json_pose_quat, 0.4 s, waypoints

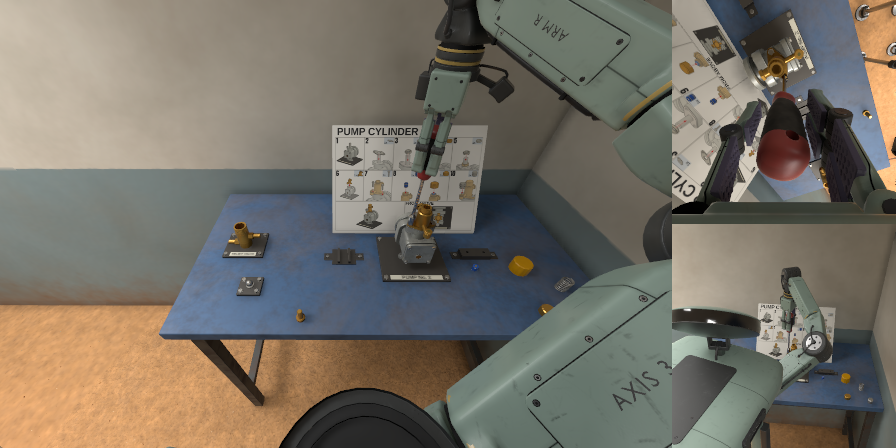R 695 -18 302, 0 0 -100, -98 19 0, 46. Base. Camera 235 24 533, 70 21 -69, 29 -96 0
{"arm": {"position": [0.695, -0.018, 0.302], "rotation": [0.002, -0.637, 0.771, 0.000], "gripper": 0.046}, "base": [0.000, 0.000, 0.000]}

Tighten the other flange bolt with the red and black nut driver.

{"arm": {"rotation": [0.002, -0.911, 0.412, 0.001]}}
